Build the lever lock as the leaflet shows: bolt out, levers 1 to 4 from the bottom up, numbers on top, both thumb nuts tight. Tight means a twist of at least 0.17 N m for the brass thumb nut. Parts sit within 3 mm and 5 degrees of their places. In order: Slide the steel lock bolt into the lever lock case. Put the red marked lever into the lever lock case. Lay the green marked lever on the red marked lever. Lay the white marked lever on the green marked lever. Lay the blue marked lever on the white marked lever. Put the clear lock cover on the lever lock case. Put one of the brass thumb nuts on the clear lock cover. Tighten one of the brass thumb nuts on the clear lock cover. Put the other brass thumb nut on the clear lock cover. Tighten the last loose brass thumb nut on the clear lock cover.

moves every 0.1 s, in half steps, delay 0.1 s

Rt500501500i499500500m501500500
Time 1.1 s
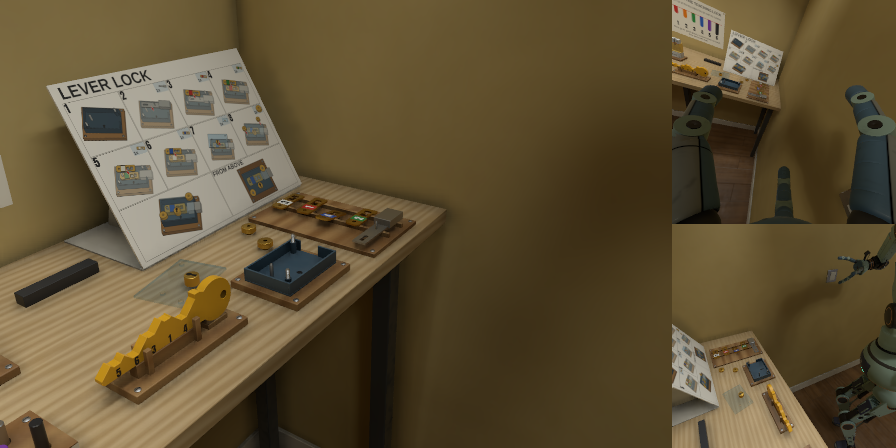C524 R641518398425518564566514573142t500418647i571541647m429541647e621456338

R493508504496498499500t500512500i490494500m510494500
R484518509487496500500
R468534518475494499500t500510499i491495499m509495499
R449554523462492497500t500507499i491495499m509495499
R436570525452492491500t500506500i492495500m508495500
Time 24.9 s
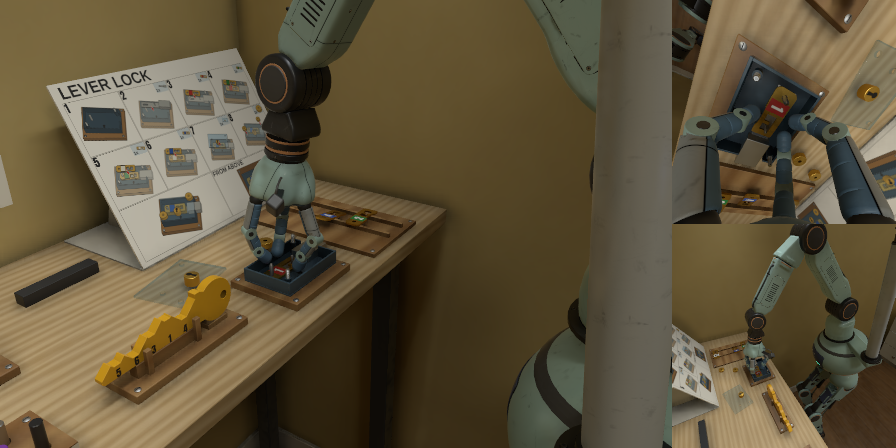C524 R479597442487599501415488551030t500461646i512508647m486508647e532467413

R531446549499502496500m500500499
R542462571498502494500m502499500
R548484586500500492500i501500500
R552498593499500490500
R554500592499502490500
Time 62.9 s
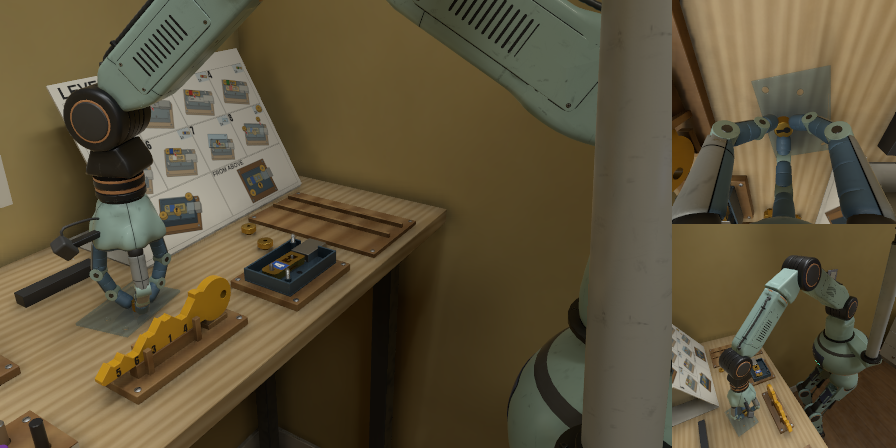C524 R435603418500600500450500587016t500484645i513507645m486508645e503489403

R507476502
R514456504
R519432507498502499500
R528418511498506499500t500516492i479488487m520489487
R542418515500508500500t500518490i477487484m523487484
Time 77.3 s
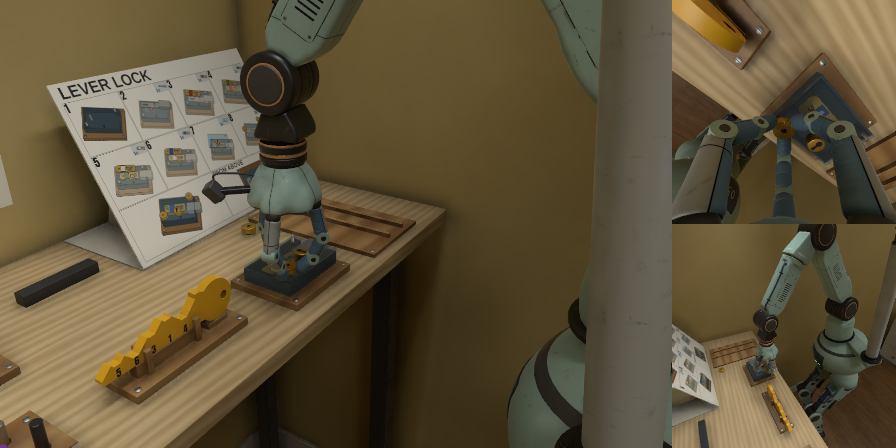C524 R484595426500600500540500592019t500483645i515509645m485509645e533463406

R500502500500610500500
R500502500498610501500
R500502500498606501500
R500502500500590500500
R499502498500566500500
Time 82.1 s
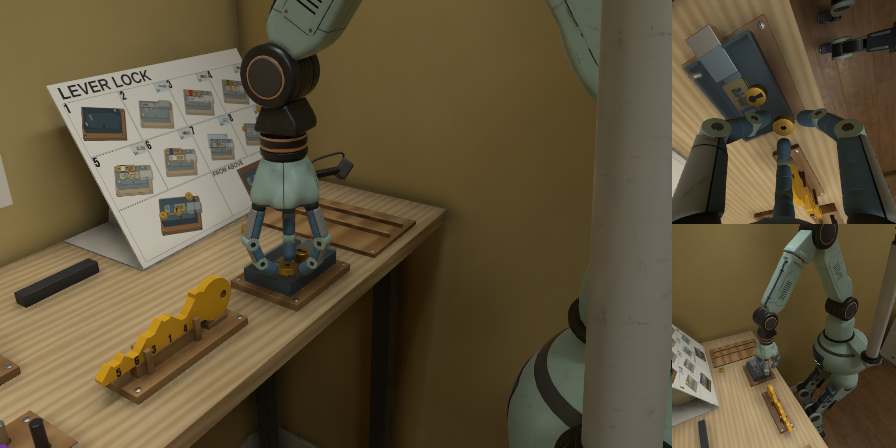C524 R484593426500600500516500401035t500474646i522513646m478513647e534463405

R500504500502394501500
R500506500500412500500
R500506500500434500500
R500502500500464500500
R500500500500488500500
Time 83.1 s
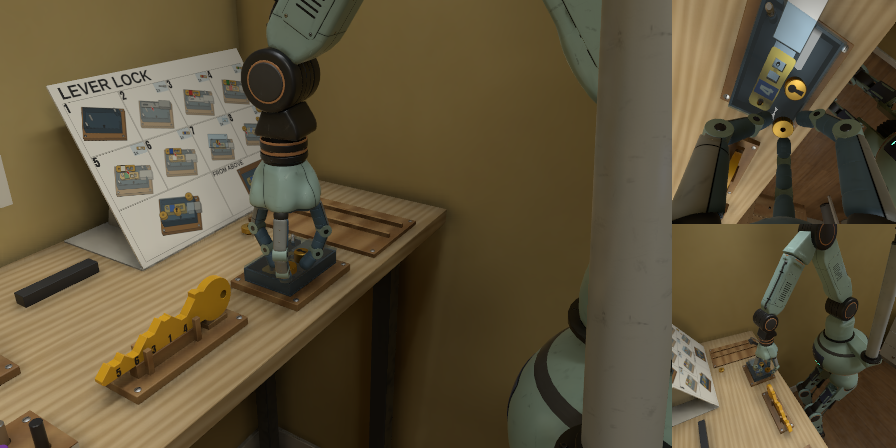C524 R484594426500600500583500443026t500479647i519511647m482510647e534463405

R500500500500554500500t500503498i496498498m505497497
R500500500500580500500t500510494i488494492m513491491
R500502500500600500500t500515490i481490486m520486485
R500500500500606500500t500514492i483491489m518488488
R500498500498610501500t500515492i481490489m519487487
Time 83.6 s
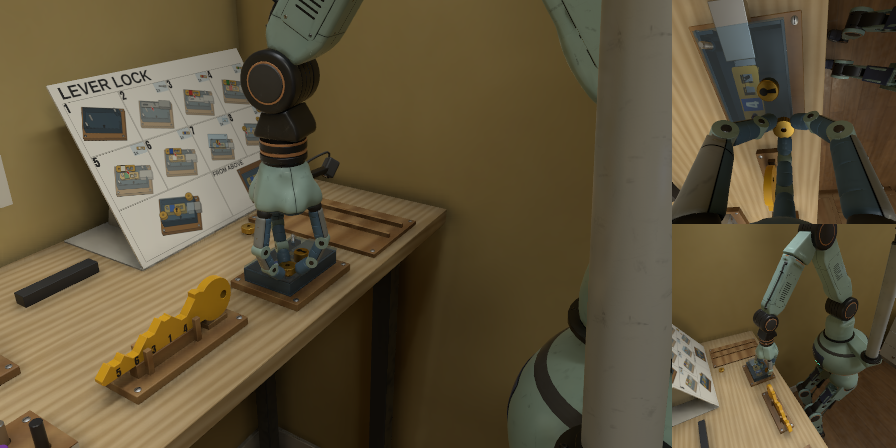C524 R484595426500600500527500404019t500482646i515508645m485510646e533463405

R501498502498610501500m519486487
R501498502499610498500i481491489
R500498500499610498500
R500498500500608500500
R501498502500608500500
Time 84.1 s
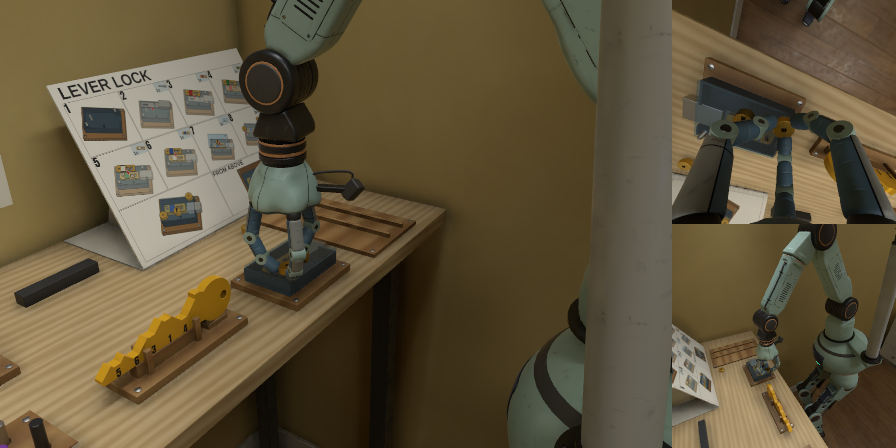C524 R484595426500600500431500428019t500483645i515508645m485509646e533463405

R501498502500610500500
R501498502498610501500
R502498499498610501500
R502498499500610500500
R501498502500608500500m518485487
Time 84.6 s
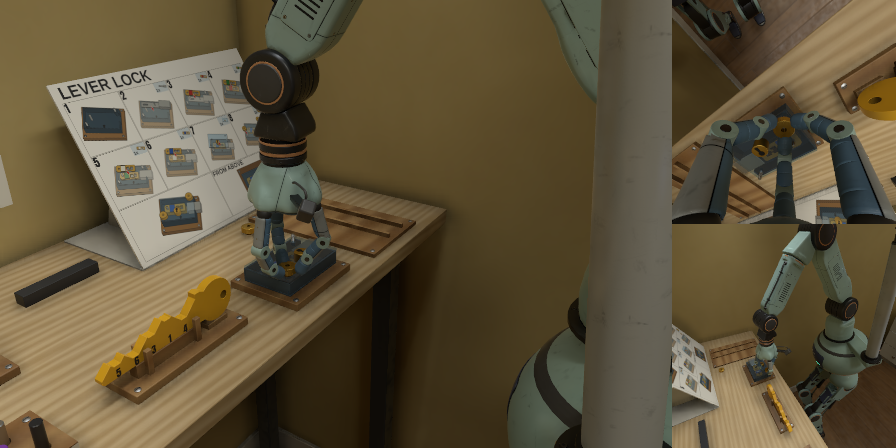C524 R484595426500600500403500523019t500483645i515508645m485509646e533463406

R501498502500610500500
R502498499500608500500
R502498499498610501500
R502498499498610501500
R502498499500610500500
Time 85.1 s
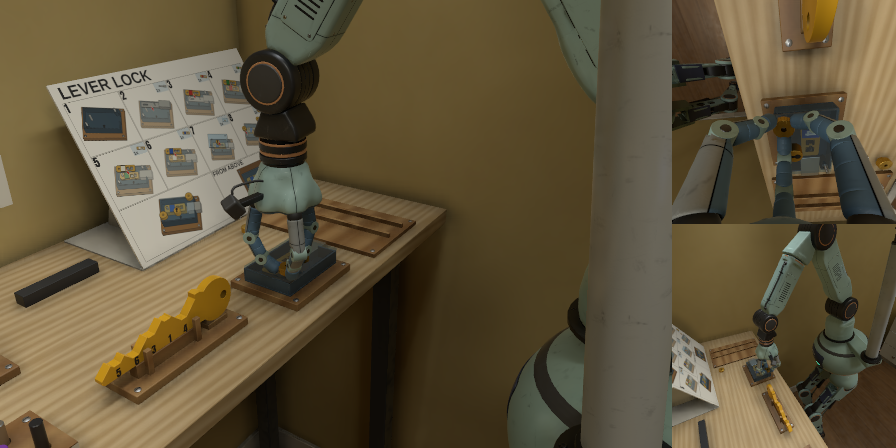C524 R484595426500600500471500596019t500482646i515508645m485509646e533463406

R500498500500610500500
R500498500500610500500
R500498500500608500500
R500498500500608500500
R500498500500610500500
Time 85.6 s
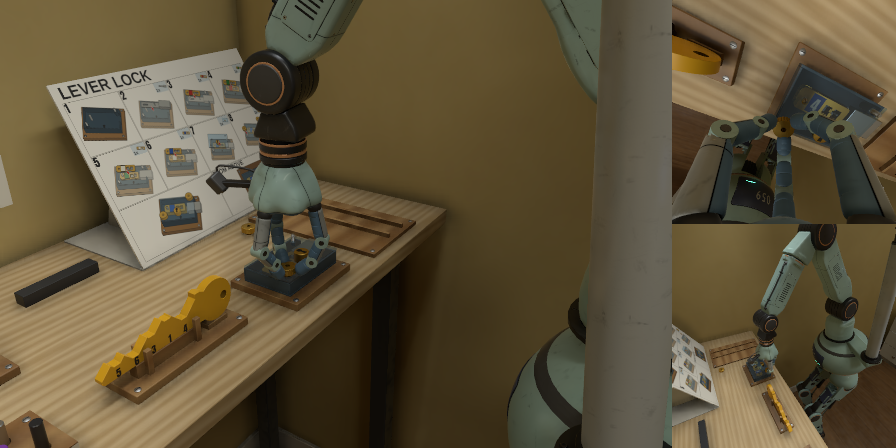C524 R484595426500600500567500574019t500482646i515508645m485509646e533463406

R500498500498610501500
R500498500498606501500
R500498500500590500500i481492488m517485487
R500498500500566500500
R500498500500536500500t500513494i484493491m515487490
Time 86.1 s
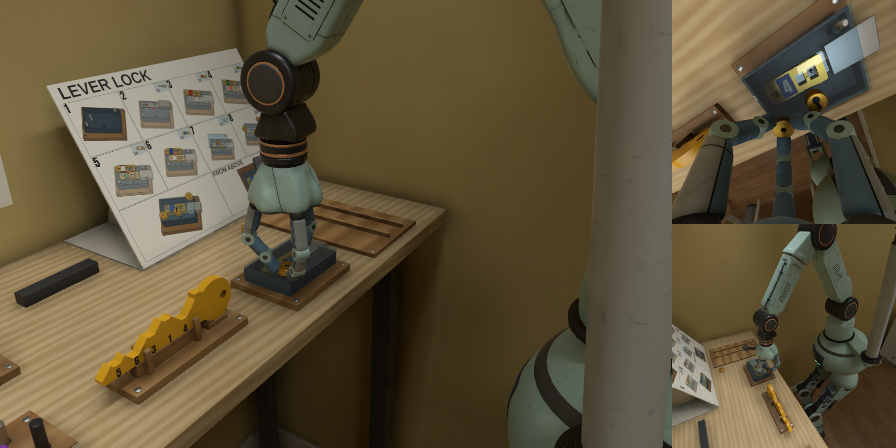C524 R484595426500600500599500490019t500482646i515508645m485508646e533463406

Rt500510495i488495494m512489492
hold
hold
Ri489494494
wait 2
R499496498
hold
Rt500512494i487493493m514489491
Rt500514493i485492491m516488489
Rt500511495i488493493m513491492
Rt500504498i496498498m504497498
Rt500499500i501501500m499500500
Rt500497500i503502500m497501500
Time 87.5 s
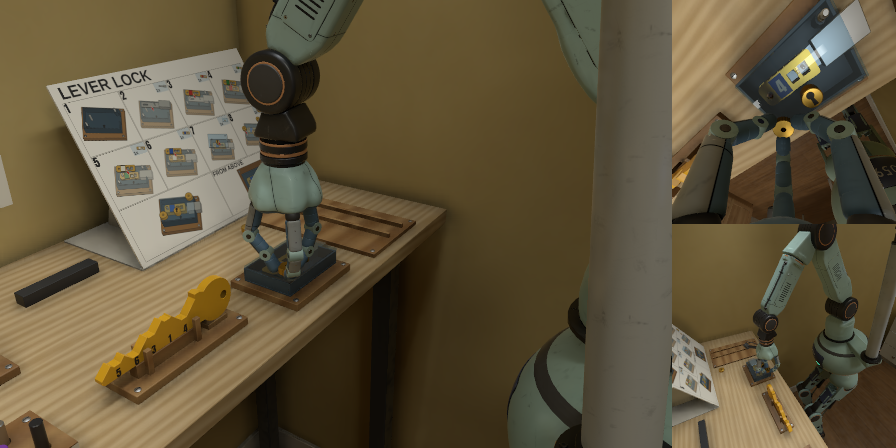C524 R484595426500600500598500480020t500482646i515509645m484508646e533463405

R500498500t500495500i504502500m495502500
hold
Ri502501500m497502500
Rt500498500i502501500m498502500
Ri502501501
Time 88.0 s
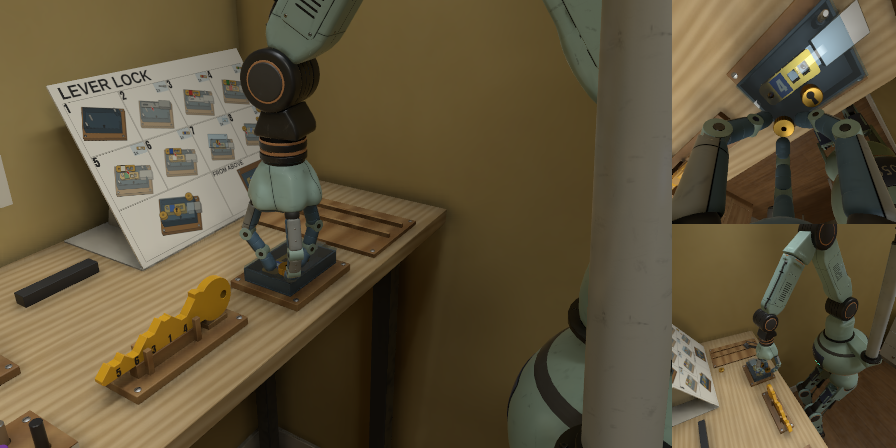C524 R484594426500600500598500480031t500476646i520511645m479511646e533463405

Rt500498501i502501501m499502501
Ri502501501
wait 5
R500502500
hold
hold
hold
R500496500500474500500
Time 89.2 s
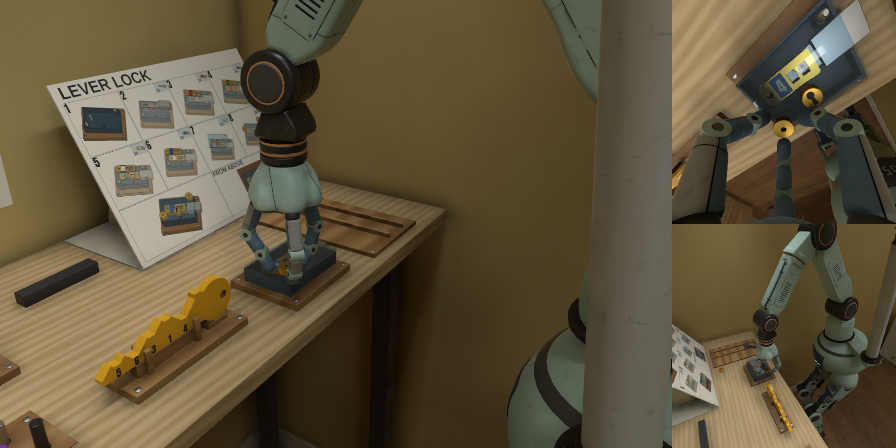C524 R484595426500600500598500480036t500474647i522513647m477513647e533463406

R500492500500446500500
R500492500500420500500
R502498499500400500500
R500500500502392499500
R500500500502390499500
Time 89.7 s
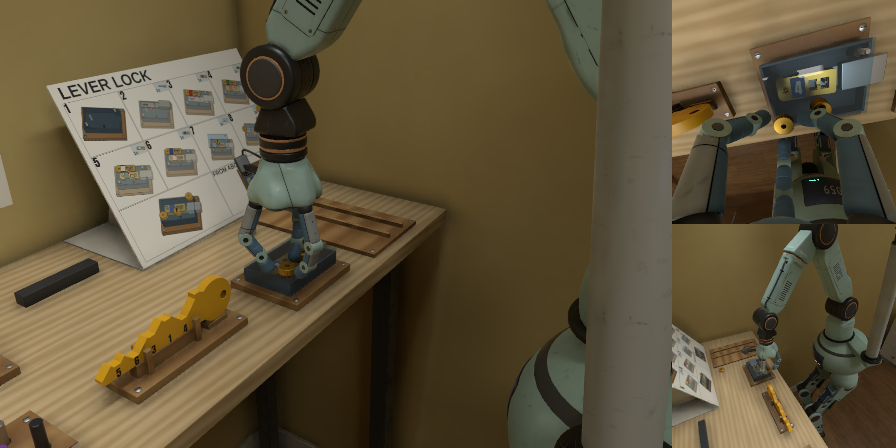C524 R484593426500600500593500537036t500474647i522513647m477513647e534463405

R500500500500390500500
R500500500500390500500
R500500500500390500500
R500500500500390500500
R500500500500390500500
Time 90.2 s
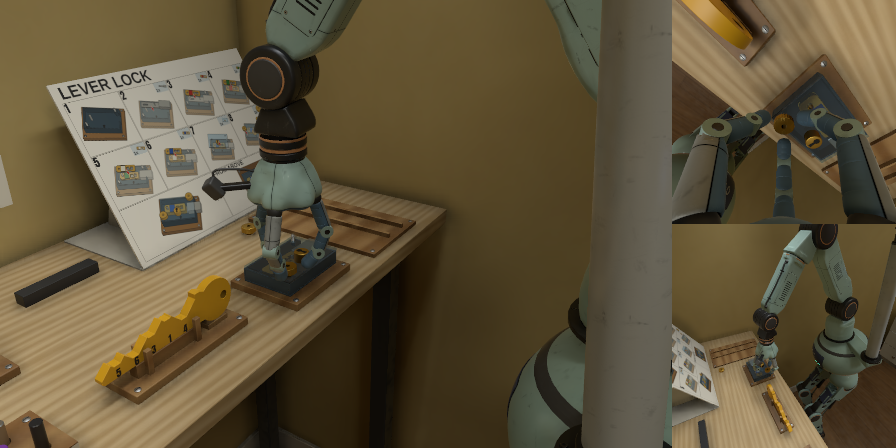C524 R484593426500600500515500599036t500474647i522513647m477513647e534463405

R500500500500390500500
R500500500500390500500
R501500502500390500500
R500500500500390500500
R500500500500390500500
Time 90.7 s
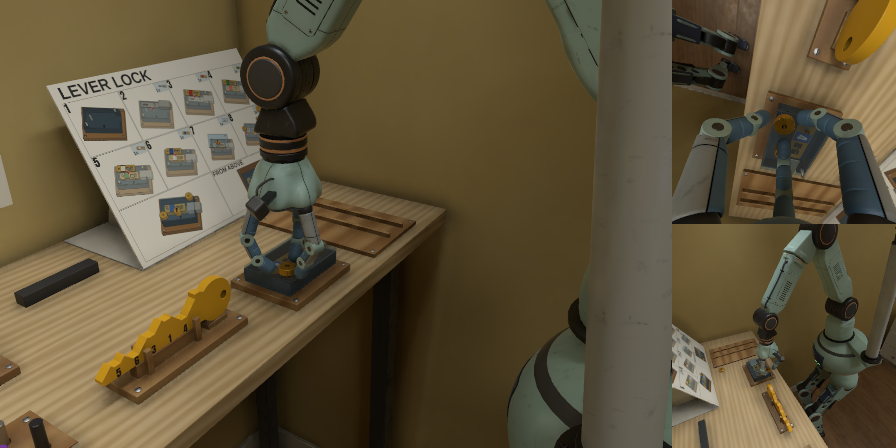C524 R484593426500600500422500563036t500474647i522513647m477513647e534463405

R500500500500390500500
R500500500502390499500
R500500500502390499500
R500500500500390500500
R500500500500390500500
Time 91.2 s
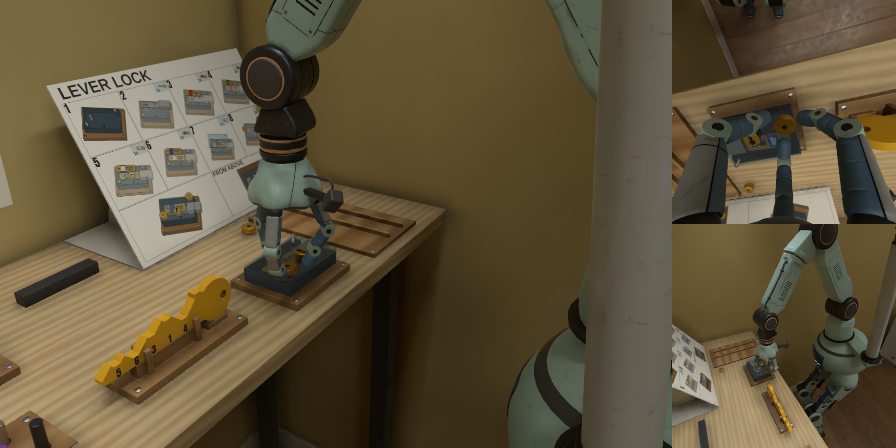C524 R484593426500600500407500464036t500474647i522513647m477513647e534463405

R500500500500390500500
R500500500500390500500
R500500500501390502500
R500500500501390502500
R500500500502390499500
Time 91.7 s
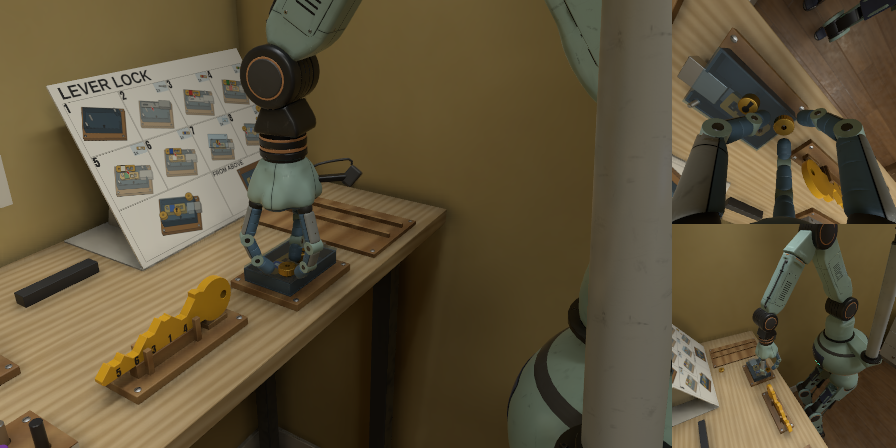C524 R484593426500600500485500401036t500474647i522513647m477513647e534463405

R500504500502390499500
R500506500500394500500
R500506500500410500500
R500504500500434500500
R500502500500464500500
